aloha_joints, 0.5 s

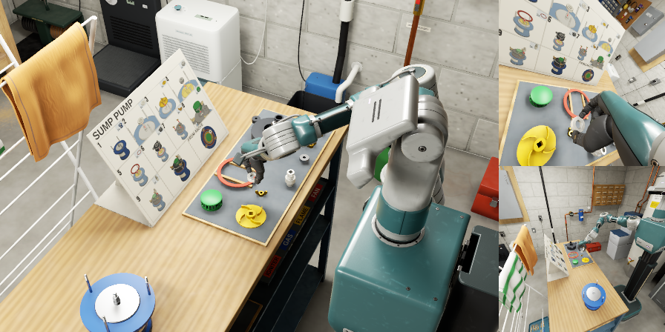R joints 68 79 -87 121 38 -72 88, 473 -346 110, 0 -1 -100, 83 -56 1, 15, tips 16 27 124, 15 69 125, 6 45 64, -10 42 58, -22 42 52. Torso joints 758. Base. Camera -16 620 1194, 33 -64 -70, -89 -45 -1
[1.186, 1.375, -1.521, 2.113, 0.655, -1.259, 1.543, 0.16, 0.016, 0.027, 0.124, 0.015, 0.069, 0.125, 0.006, 0.045, 0.064, -0.010, 0.042, 0.058, -0.022, 0.042, 0.052, 0.758, 0.000, 0.000, 0.000]

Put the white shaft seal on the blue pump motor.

[1.273, 1.068, -1.489, 2.170, 0.700, -1.465, 1.527, 0.01, 0.016, 0.034, 0.123, 0.016, 0.062, 0.124, 0.006, 0.045, 0.064, -0.010, 0.042, 0.058, -0.021, 0.041, 0.052, 0.758, 0.000, 0.000, 0.000]
